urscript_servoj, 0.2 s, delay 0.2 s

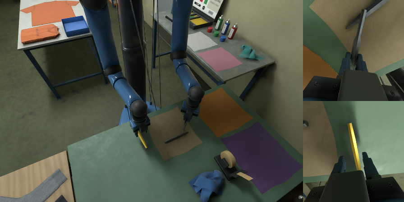R joints -6 1 100 0 -100 2, 438 -178 214, 0 0 -100, 7 -100 0, 45. L joints -15 7 91 0 -98 -30, 465 111 210, 0 0 -100, -71 -70 0, 17. Torso joints 800. Base. Camera 834 -309 1007, -56 27 -78, 42 91 2
servoj([-0.1014, 0.0103, 1.7372, 0.0041, -1.7484, 0.0326]) # right
rq_move(132) # right
servoj([-0.2665, 0.1182, 1.5965, 0.0003, -1.7171, -0.5260]) # left
rq_move(208) # left
set_torso([0.800])
set_base([0.000, 0.000, 0.0000])

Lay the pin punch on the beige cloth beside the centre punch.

servoj([-0.3252, 0.1643, 1.5363, -0.0021, -1.6973, -0.7324]) # left
rq_move(254) # left
set_base([0.000, 0.000, -0.0002])
